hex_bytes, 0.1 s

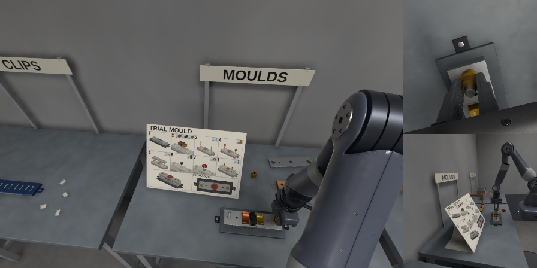R 292 730 297, 0 100 0, -10 0 -99, 20. Base. Camera 796, 0 69 72, 100 0 0

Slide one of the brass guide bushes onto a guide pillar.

7FC7F980D800800800FFF800800800
